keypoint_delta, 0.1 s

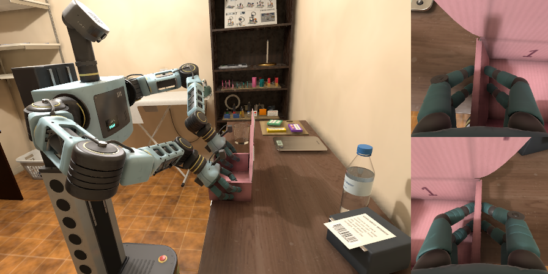R 64 434 632, 75 66 -8, -11 0 -99, 3, tips 19 -11 128, 19 8 128, -19 7 127, -19 -11 129. L 87 430 840, 64 77 -7, -10 -1 -99, 10, tips 18 14 127, 19 -13 128, -19 -14 128, -19 20 129. Base. Camera 1270, -2 36 93, 100 7 0

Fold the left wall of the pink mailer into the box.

R500502500499501496500501505t500518490i500470479m500471480r500533477 L501501501500501512498501491t500491496i500521488m500523488r500470486 B500500500
